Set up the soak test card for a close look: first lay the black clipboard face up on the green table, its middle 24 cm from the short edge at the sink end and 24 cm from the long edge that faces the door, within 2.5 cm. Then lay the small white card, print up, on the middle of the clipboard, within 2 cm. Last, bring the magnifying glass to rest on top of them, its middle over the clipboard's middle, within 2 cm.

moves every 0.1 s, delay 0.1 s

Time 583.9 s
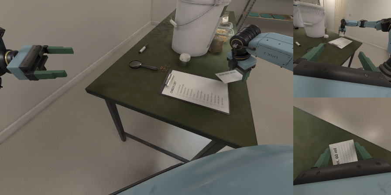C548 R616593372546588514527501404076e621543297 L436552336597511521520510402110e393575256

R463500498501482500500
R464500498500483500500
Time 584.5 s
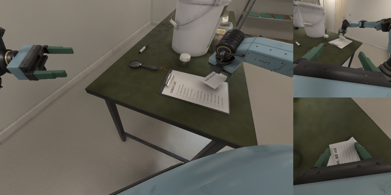C548 R590593371537587533565501424076e619545298 L436552336597511521520510402110e393575256

R458502497501482500500e492505509
R460503497501482499500
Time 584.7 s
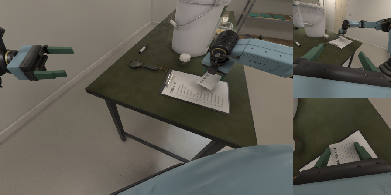C548 R584593370534587536572501431076e618546299 L436552336597511521520510402110e393575256

R467506498500483500500
R476509499500484500500
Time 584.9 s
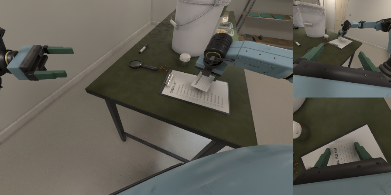C548 R573594369528587542583500444076e616548302 L436552336597511521520510402110e393575256

R484512499500487500500
R488513499500491500500
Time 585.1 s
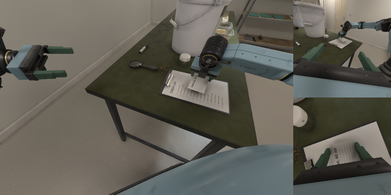C548 R569596369524587544587500452076e616548302 L436552336597511521520510402110e393575256

R494513499
R498512499500499500500
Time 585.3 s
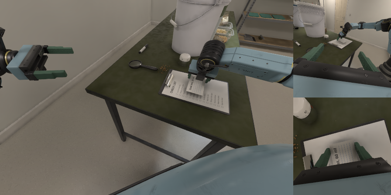C548 R567599369521587546591500458076e615549302 L436552336597511521520510402110e393575256

R499507500
hold
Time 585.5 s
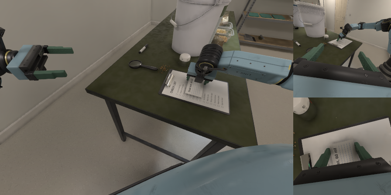C548 R566601369521587546591500459076e615550302 L436552336597511521520510402110e393575256

hold
R500501500
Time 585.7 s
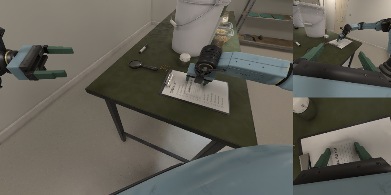C548 R566602369521586546591500459076e615551302 L436552336597511521520510402110e393575256

hold
R500500500
R500499500500500500512
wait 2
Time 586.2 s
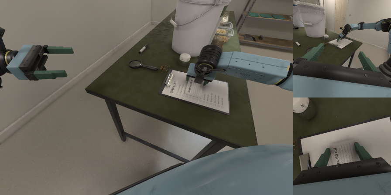C548 R566601369521586546591500459082e615550302 L436552336597511521520510402110e393575256

hold
R500498501
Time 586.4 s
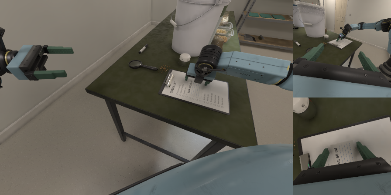C548 R566601369521586546591500459088e615550302 L436552336597511521520510402110e393575256

R499488501500498500500
R496477502500496500497
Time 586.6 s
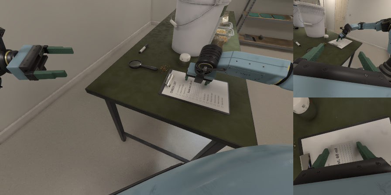C548 R566601369521586546591500459088e615550302 L436552336597511521520510402110e393575256

R491470505500491500500
R486470508499485500497
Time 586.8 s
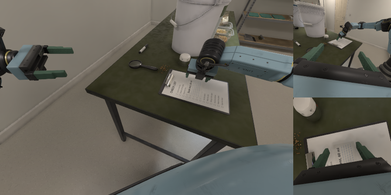C548 R564593370517586547594500465085e615548303 L436552336597511521520510402110e393575256

R483472509499482500500
R481476510499482499497
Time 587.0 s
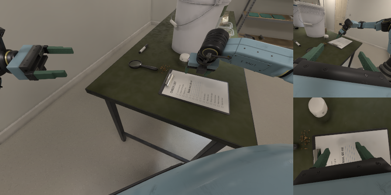C548 R561588372513587548597500475082e615548303 L436552336597511521520510402110e393575256

R478481511499482499500
R475485513499481500497
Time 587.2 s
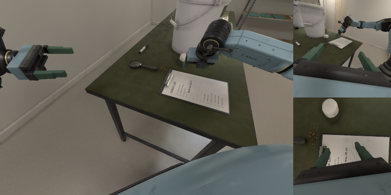C548 R556583375505587548600498492079e612547306 L436552336597511521520510402110e393575256

R471489515499481500500
R468492517499482500497
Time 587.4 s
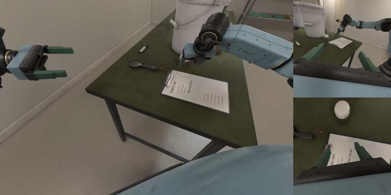C548 R550580378498588548600499506076e609548309 L436552336597511521520510402110e393575256

R465496518499482499500
R464499517499482499497
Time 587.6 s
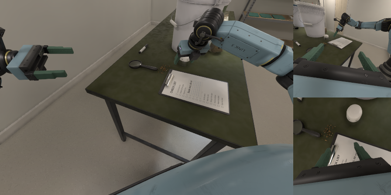C548 R544579381494588547599499516073e606549311 L436552336597511521520510402110e393575256

R465500517499482500500
R466500517500482500497
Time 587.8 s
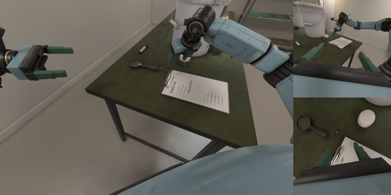C548 R536579385488589544596498529070e601550316 L436552336597511521520510402110e393575256

R466501517500482500500
R465501517499482500497
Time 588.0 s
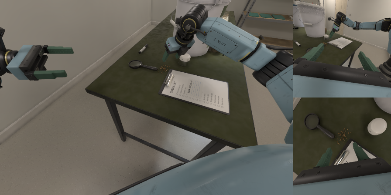C548 R527579389481589541589498545067e592551321 L436552336597511521520510402110e393575256

R466503517499482499500
R467505516499481499497
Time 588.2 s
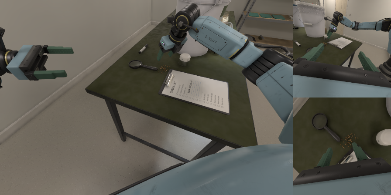C548 R522580392477589538584499554064e588551323 L436552336597511521520510402110e393575256

R468507515499481500500
R469509514500482500497
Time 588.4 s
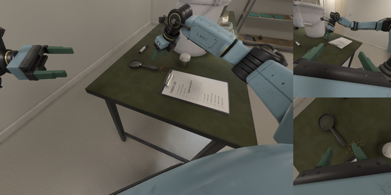C548 R513582397471590532573499568061e578551327 L436552336597511521520510402110e393575256

R471512513500482500500
R473514512499482500497
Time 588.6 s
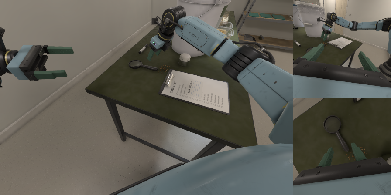C548 R508583399468590529566499575058e574551328 L436552336597511521520510402110e393575256

R476515511499483500500
R479516510500484499497
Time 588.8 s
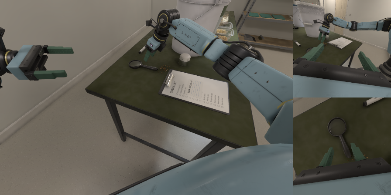C548 R501587402464591522553500585055e563550330 L436552336597511521520510402110e393575256

R484514508500487499500
R489509505500492500497
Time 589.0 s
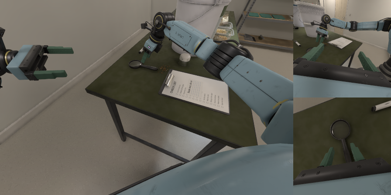C548 R498590403463591519546500589052e559550330 L436552336597511521520510402110e393575256

R495505502500496500500
R499501501500499500497
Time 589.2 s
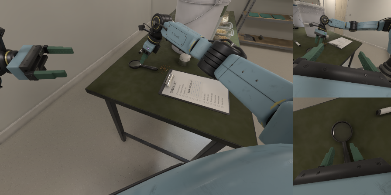C548 R496592404462591517541500591049e554549331 L436552336597511521520510402110e393575256

R500500501500500500500
hold
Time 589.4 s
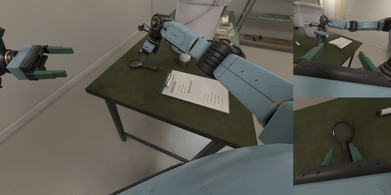C548 R496592404462591517541500591046e553549331 L436552336597511521520510402110e393575256

hold
R502509501500501500500
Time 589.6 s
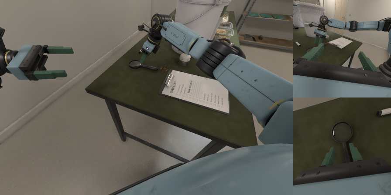C548 R496592405462591517540500591046e553549331 L436552336597511521520510402110e393575256

R503518503500502500500
R502521503500502500500
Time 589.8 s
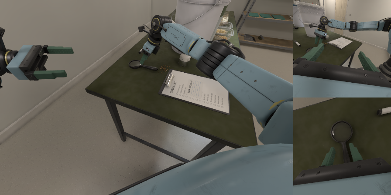C548 R497594405462591517541500591046e553549331 L436552336597511521520510402110e393575256

R499517502
R497514502500501500500
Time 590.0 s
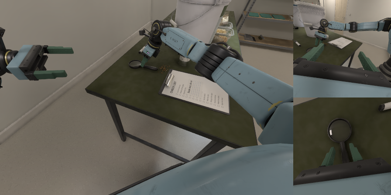C548 R497599405462591518542500591046e552551330 L436552336597511521520510402110e393575256

R497513502
R498508501
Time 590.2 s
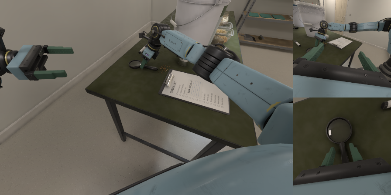C548 R496602406462591518543500590046e550552330 L436552336597511521520510402110e393575256

hold
hold
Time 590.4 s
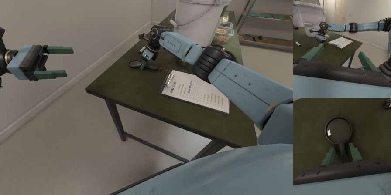C548 R496603406462591518543500590046e549552330 L436552336597511521520510402110e393575256

R500500500500500500460
R500500500500500500460
R500500500500500500460
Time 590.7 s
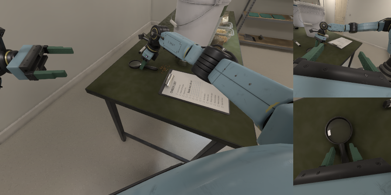C548 R496603406462591518543500590042e550552330 L436552336597511521520510402110e393575256

R500500500500500500472
hold
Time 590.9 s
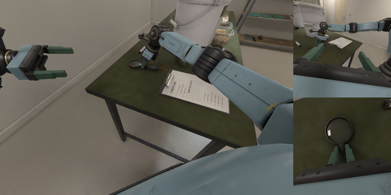C548 R496603406462591518543500590017e550552330 L436552336597511521520510402110e393575256

hold
hold
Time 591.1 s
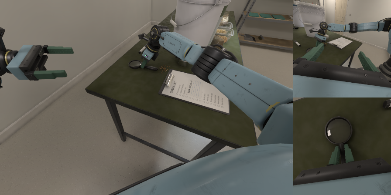C548 R496603406462591518543500590017e549552330 L436552336597511521520510402110e393575256

hold
R503489498500502500500
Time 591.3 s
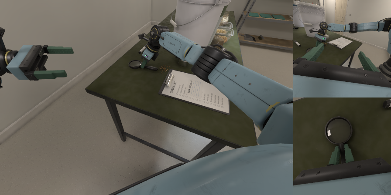C548 R496603406462591518543500590017e549552330 L436552336597511521520510402110e393575256

R507478495500505500500
R515473491500511500500
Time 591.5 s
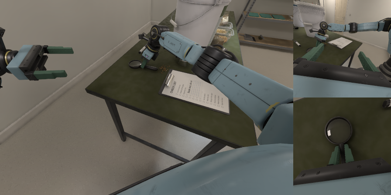C548 R496601406463591518544500590017e551552330 L436552336597510521520510402110e393575256

R522475486500516500500
R531481480500518501500
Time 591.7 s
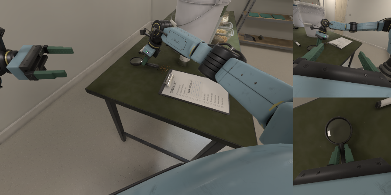C548 R499595404464591521551500586017e558552330 L436552336597510521520510402110e393575256

R536488476500518501500
R539494473499518500500
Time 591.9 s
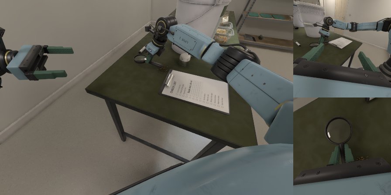C548 R507590398468591527565500576017e575553327 L436552336597510521520510402110e393575256

R540498472499519500500
R540500472499519500500
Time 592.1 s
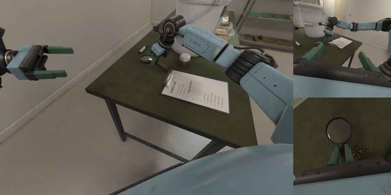C548 R513590394471591530572500569017e580554325 L436552336597510521519510402110e393575256

R540500472499519500500
R540500473500519500500
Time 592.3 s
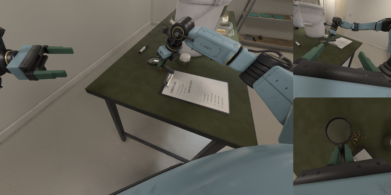C548 R522590388476591534581500558017e590554321 L436552336597510520519510402110e393575256

R540500473500519500500
R540500473499519500500
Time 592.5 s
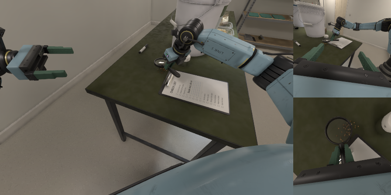C548 R531589382481591537589500546017e598553316 L436552336597510521520510402110e393575256

R540501472499519501500
R542502471500519500500
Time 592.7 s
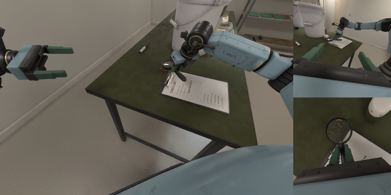C548 R539589376486591539594500533017e606551311 L436552336597510521520510402110e393575256

R542504471500518500500
R535508476499518500500
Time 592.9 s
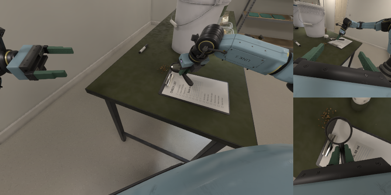C548 R548590369492591541598500519017e613548305 L436552336597510521520510402110e393575256

R527513481499517500500
R518517487499514500500
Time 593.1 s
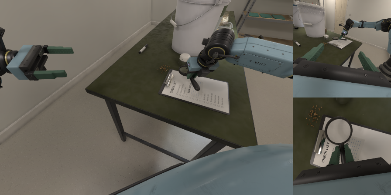C548 R556591364497591542600500506017e618545299 L436552336597510521520510402110e393575256

R512519492500510500500
R506517496500505500500
